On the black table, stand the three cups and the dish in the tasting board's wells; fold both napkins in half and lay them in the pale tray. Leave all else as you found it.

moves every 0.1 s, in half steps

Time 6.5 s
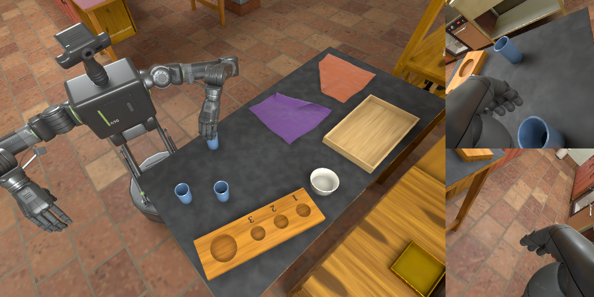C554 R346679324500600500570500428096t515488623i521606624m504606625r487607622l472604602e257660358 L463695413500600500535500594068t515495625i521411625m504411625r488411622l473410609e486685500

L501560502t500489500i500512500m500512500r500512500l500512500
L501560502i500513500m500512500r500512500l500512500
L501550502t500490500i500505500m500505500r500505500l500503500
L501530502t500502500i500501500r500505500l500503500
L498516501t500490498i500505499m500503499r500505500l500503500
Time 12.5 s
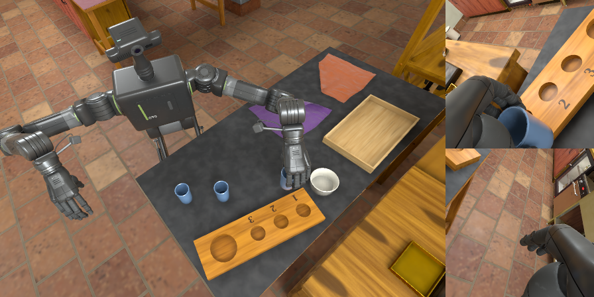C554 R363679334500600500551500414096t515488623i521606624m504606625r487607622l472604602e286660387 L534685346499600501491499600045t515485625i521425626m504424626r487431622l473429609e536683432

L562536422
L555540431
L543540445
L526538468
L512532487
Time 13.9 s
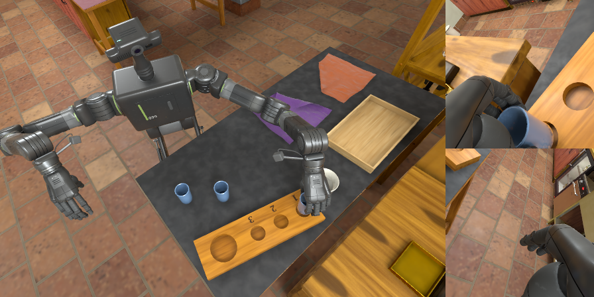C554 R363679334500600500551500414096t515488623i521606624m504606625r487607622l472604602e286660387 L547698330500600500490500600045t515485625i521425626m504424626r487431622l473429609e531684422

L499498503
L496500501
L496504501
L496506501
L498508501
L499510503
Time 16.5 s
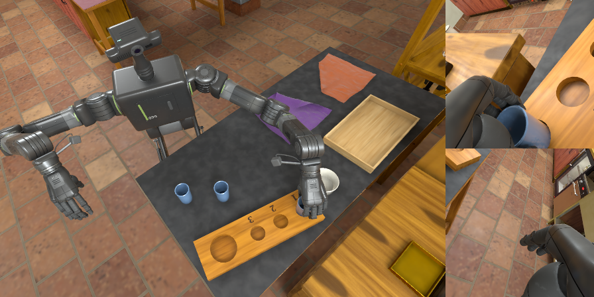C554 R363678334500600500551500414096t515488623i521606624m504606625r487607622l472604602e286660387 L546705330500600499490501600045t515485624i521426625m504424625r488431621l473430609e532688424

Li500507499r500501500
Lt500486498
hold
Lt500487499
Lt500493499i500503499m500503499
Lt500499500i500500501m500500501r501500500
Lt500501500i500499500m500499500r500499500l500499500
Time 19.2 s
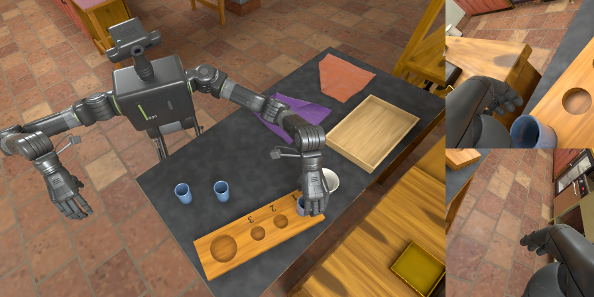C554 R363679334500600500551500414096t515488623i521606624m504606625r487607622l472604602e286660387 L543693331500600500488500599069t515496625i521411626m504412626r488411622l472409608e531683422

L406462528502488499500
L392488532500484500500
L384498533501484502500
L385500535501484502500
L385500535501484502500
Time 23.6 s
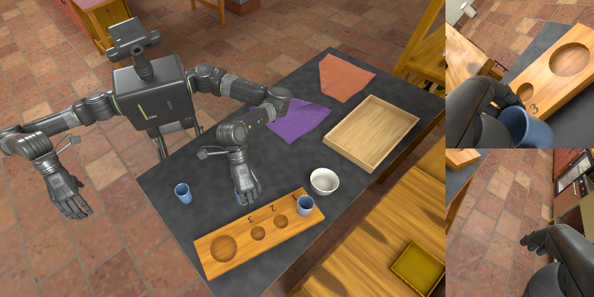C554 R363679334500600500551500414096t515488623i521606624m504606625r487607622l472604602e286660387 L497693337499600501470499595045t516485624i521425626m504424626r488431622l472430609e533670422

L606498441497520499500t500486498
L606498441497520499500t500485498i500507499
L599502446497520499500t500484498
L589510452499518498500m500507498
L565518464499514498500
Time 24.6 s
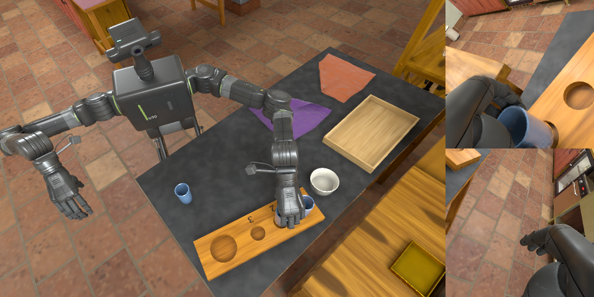C554 R363679334500600500551500414096t515488623i521606624m504606625r487607622l472604602e286660387 L526698321500600500489500599045t515485624i521425625m504424626r488431622l472430609e532673420

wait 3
L499498503
hold
L499498503
hold
hold
L498498501
L497500499
L497504499
L497508499
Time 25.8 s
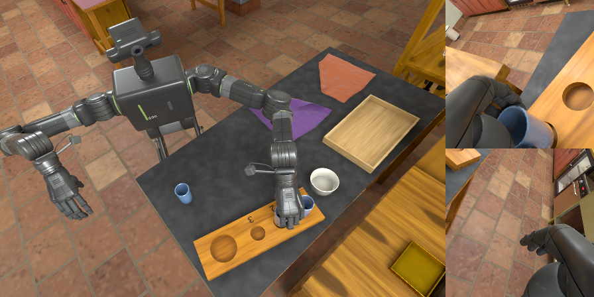C554 R363679334500600500551500414096t515488623i521606624m504606625r487607622l472604602e286660387 L526699321500600500489500599045t515485624i521425625m504424626r488431622l472430609e532673419

L498508501
L498508501
L501508502
L501510502
L501510502
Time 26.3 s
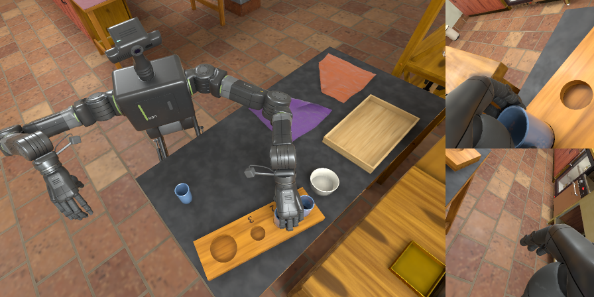C554 R363679334500600500551500414096t515488623i521606624m504606625r487607622l472604602e286660387 L525701321500600500489500599045t515485624i521425625m504424626r488431622l472430609e532674420

L499510503
L499510503
L499510503
L501506502
L501502502
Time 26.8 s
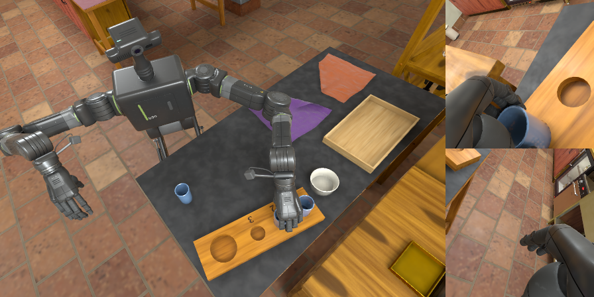C554 R363679334500600500551500414096t515488623i521606624m504606625r487607622l472604602e286660387 L525705321500600500489500599045t515485624i521425625m504424626r488431622l472430609e532676420

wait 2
Lt500492499i500503499m500504499
Lt500499500i500500501m500500501
Lt500501500i500499500m500499500r500499500l500499500
Lt500501500i500498500m500498500r500498500l500498500
Lt500502500i500498500m500498500r500497500l500497500
Lt500503500i500497500m500497500r500496500l500496500
Lt500507500i500491500m500492500r500489500l500487500
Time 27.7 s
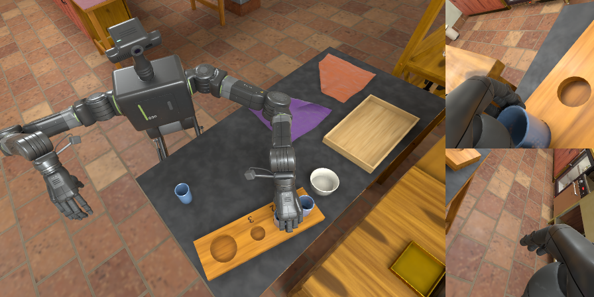C554 R363679334500600500551500414096t515488623i521606624m504606625r487607622l472604602e286660387 L525705321500600500489500599051t515488624i521422626m504421626r488428622l472427609e532676420

Lt500508500i500489500m500490500r500484500l500482499
Lt500506500
Lr500491500
Ll501499500
hold
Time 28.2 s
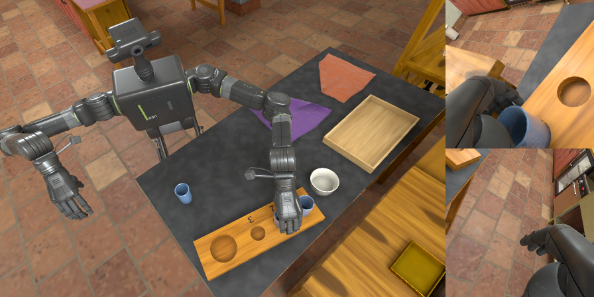C554 R363679334500600500551500414096t515488623i521606624m504606625r487607622l472604602e286660387 L525705321500600500489500599069t515496624i522411626m504412626r488411622l472409608e532676420

Lt500499500
Lm500500499
L501496502
hold
L499490503
L499482503
L499458503
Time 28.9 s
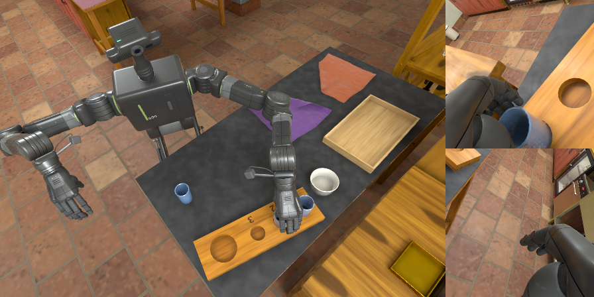C554 R363679334500600500551500414096t515488623i521606624m504606625r487607622l472604602e286660387 L525703321500600500489500599069t515495624i522411626m504412625r488411622l473409609e532675420

L499432503e496466491
L480418510
L446428521
L412452533
L392476538
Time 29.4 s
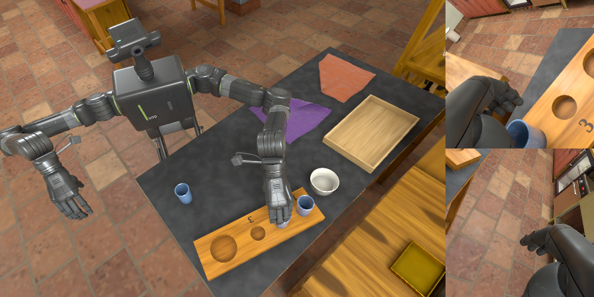C554 R363679334500600500551500414096t515488623i521606624m504606625r487607622l472604602e286660387 L514688324501600500489500599069t515495624i521411626m504412625r488411622l473409609e531669419

L385492541
L383498542501502502500e495498493
L383500542e490494487
L384498544
L384498544
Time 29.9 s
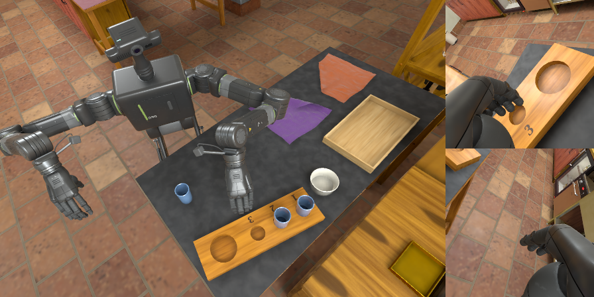C554 R363679334500600500551500414096t515488623i521606624m504606625r487607622l472604602e286660387 L486688334500600500489500599069t515495624i521411626m504412625r488411622l473409609e530668417

L383498542
L383500542
L383500542
L384498544e454486449
L383498542e446482446
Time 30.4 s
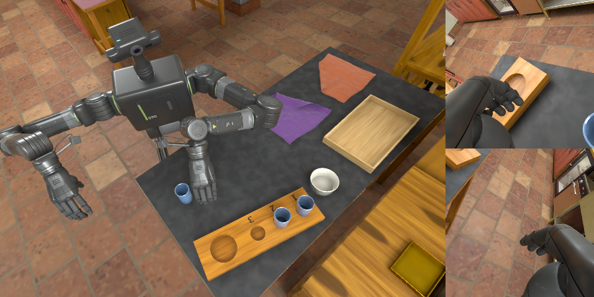C554 R363679334500600500551500414096t515488623i521606624m504606625r487607622l472604602e286660387 L458688343500600500489500599069t515495624i521411626m504412625r488411622l473409609e521667406

L388500542
L393506540
L420516531
L452526519
L484526508
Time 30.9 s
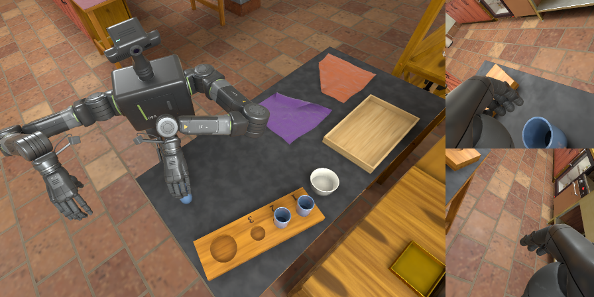C554 R363679334500600500551500414096t515488623i521606624m504606625r487607622l472604602e286660387 L438692349500600500489500599069t515495624i521411626m504412625r488411622l473409609e509665395

hold
hold
L501498502
L501498502
L501500502
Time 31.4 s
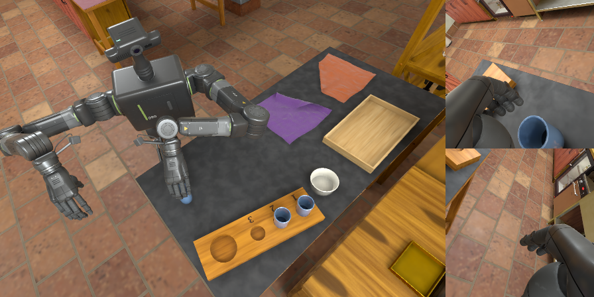C554 R363679334500600500551500414096t515488623i521606624m504606625r487607622l472604602e286660387 L438693350500600500490500599069t515495624i521411626m504412625r488411622l473409609e509667395

L503514501
L503530501t500497500i500501499m500503500r500502500l500503501
L503550501t500492500i500506499m500508500r500507500l500508501
L501558502t500488500i500511500m500512500r500511500l500511500
L501554502t500489500i500513500m500512500r500511500
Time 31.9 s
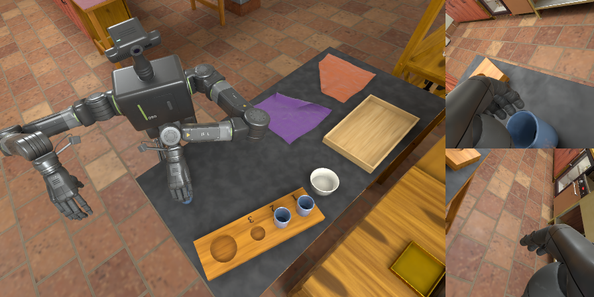C554 R363679334500600500551500414096t515488623i521606624m504606625r487607622l472604602e286660387 L438703349500600500489500599052t515486625i521419625m504421625r488419622l473420611e510672396

L501542504t500498500i499503500m501500500r500506499
L501524504t501487498i499505499m501501499l499500499
Lt502474495i499509499m501504499
Lt502470493i500514498m500508499
Lt502473493m500509498
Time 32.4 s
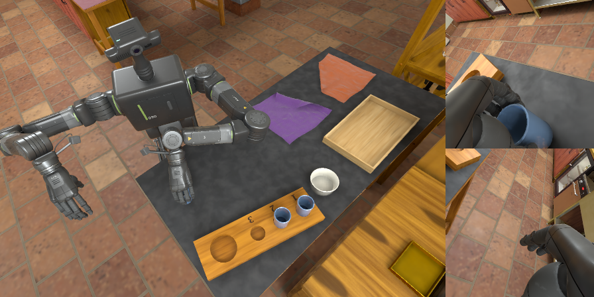C554 R363679334500600500551500414096t515488623i521606624m504606625r487607622l472604602e286660387 L438707350500600500490500599045t516481624i521422625m504420625r488423621l472421609e510675396

Lt501471492i500520496m500515497r500505500l500505500
L503492501t501473492e502490499
L503476501t501474493i499519496m500514497e499480498
L506450500t501475493i499517497m501512497e499468498
L511422496t501476495i499515498m501511498e499458498
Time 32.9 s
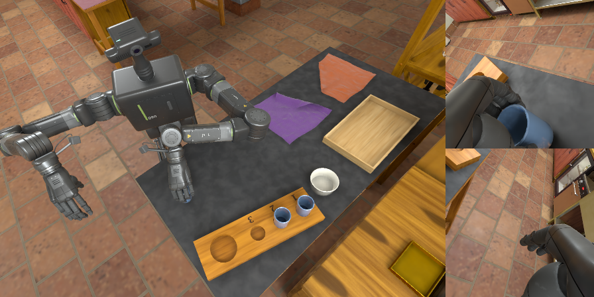C554 R363679333500600500551500414096t515488623i521606624m504606625r487607622l472604602e286660387 L438702349500600500489500599045t516482624i522423625m504421625r488428621l472426609e510672396

L533422485t501478495i499513498e514460509
L562442467t501479496m500510498
L589468452t500481496i499511498
L601488445t500483496m500509498
L603496445t500483497i500510499
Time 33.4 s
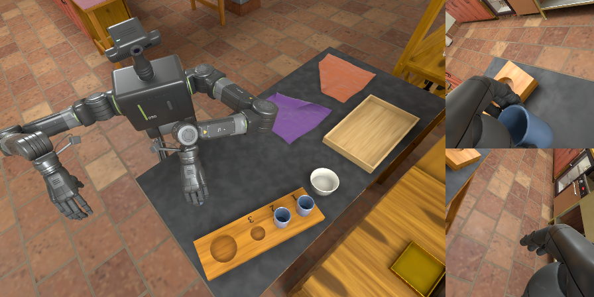C554 R363679334500600500551500414096t515488623i521606624m504606625r487607622l472604602e286660387 L456692340500600501490499599046t515483624i521423625m503422625r488428621l472426609e517667402

L602498443m501508498
L600496443t501481496i500511498m501509498
L602496443t501480496
L601498445
L603500445e515498516
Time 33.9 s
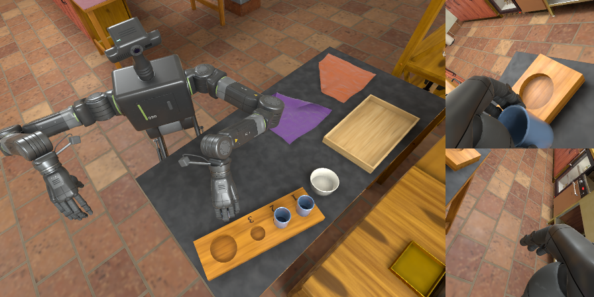C554 R363679334500600500551500414096t515488623i521606624m504606625r487607622l472604602e286660388 L480692326500600501490499599045t515483624i522424625m504422625r488428621l472426609e524669408

L601500445
L603498445
L595500447
L585508454
L560518468
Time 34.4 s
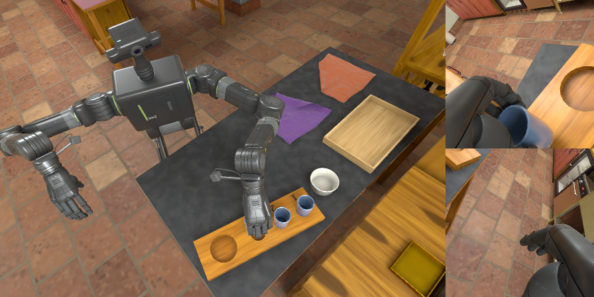C554 R363679334500600500551500414096t515488623i521606624m504606625r487607622l472604602e286660387 L501693314500600501490499599045t515483624i522424625m504422625r488428621l472426609e524669409

L532526483
L509524496
L501514502
hold
hold
hold
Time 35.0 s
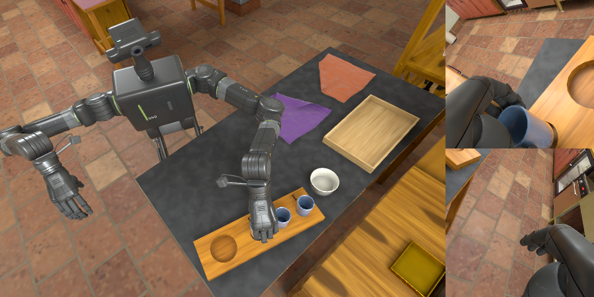C554 R363679334500600500551500414096t515488623i521606624m504606625r487607622l472604602e286660387 L505698312500600500490500599045t515483624i522424625m504422625r488428621l472426609e524671409

L501498502
L501500502
L500504500
L500508500
L501510502
L501510502
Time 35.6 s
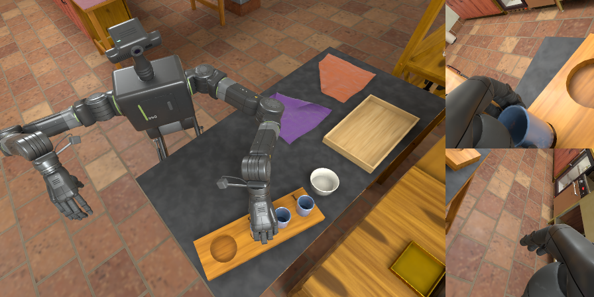C554 R363679334500600500551500414096t515488623i521606624m504606625r487607622l472604602e286660387 L505700311500600500490500599045t515483624i522424625m504422625r488428621l472426609e524672408

L501510502
L501510502
L500510504
L500510504
L501510502
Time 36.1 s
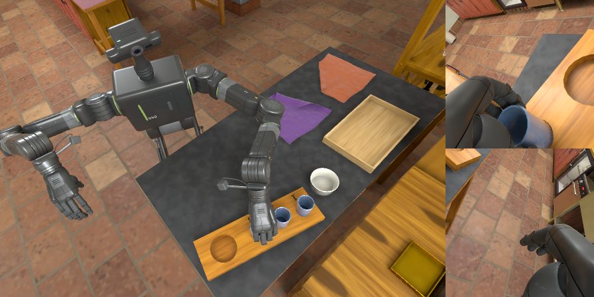C554 R363679334500600500551500414096t515488623i521606624m504606625r487607622l472604602e286660387 L505702312500600500490500599045t515483624i522424625m504422625r488428621l472426609e524674409

L501510502
L501508502
hold
hold
Lt501484498i499508499m500507499
Lt500495500i500503500m500502500
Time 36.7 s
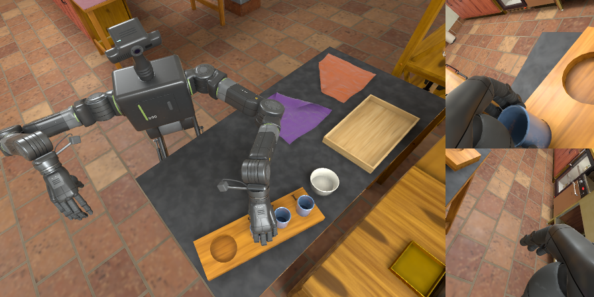C554 R363679334500600500551500414096t515488623i521606624m504606625r487607622l472604602e286660387 L505704311500600500490500599046t515483624i522424625m504422625r488428621l472426609e524675409

Lt500501500i500499500m500499500r500499500l500499500
Lt500501500i500499500r500498500l500498500
Lt500501500i500498500m500498500r500497500l500497500
Lt500502500i500498500m500497500r500497500l500497500
Lt500506500i500494500m500494500r500493500l500493500
Lt500510500i500490500m500491500r500486500l500486500
Lt500508500i499492500m500494500
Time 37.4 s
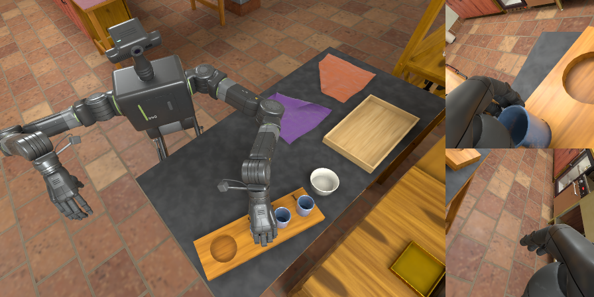C554 R363679334500600500551500414096t515488623i521606624m504606625r487607622l472604602e286660387 L505704311500600500490500599060t515491625i522416626m504415626r488419621l472416610e524675409

Lr500492500
hold
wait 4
L501496502
L501492502
L501476502
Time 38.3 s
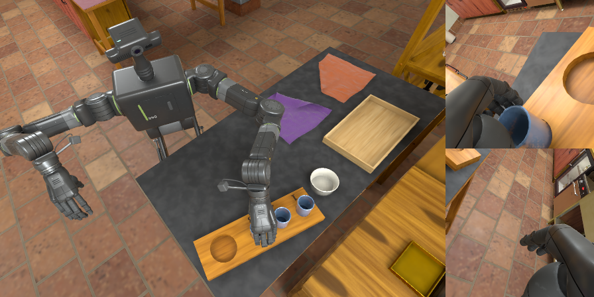C554 R363679334500600500551500414096t515488623i521606624m504606625r487607622l472604602e286660387 L505704311500600500489500599069t515495625i521412625m504412625r488411621l472410609e524674409

L501456504e499476498
L509428507e500462500
L522414517t500503500i500496500m500497500r500496500l500496499
L551428538t500508500i500491500m500491500r500491500l500492497
L580462557500498500500t500513500i500489501m500486500r500487500l501492496
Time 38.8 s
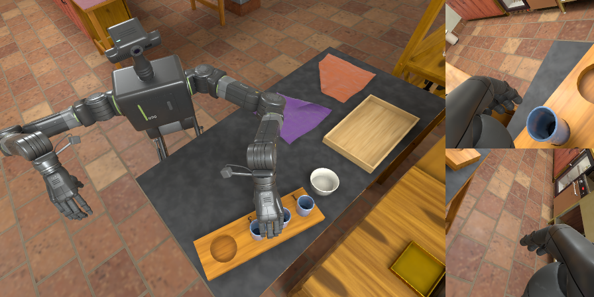C554 R363679334500600500551500414096t515488623i521606624m504606625r487607622l472604602e286660388 L511688316500600500489500599080t515501625i521405626m504406626r488405621l472405607e525667410

L600488568t500514499i500487499m500485500r500488500l500491496
L603498571r500493500l500493496
L604498573i500495499r500495500e544502573
L603498571r500497500l499495497
L603498571500498500500
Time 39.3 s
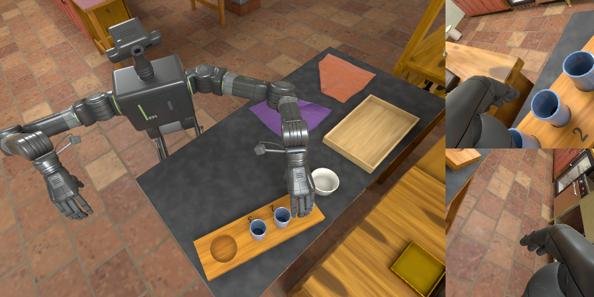C554 R363678334500600500551500414096t515488623i521606624m504606625r487607622l472604602e286660387 L536688333500600500489500599096t515512623i521396625m504393626r487393622l473399604e536668428

L601498570l499496498
L601500570500498500500
L601498572
L603502571
L598508569
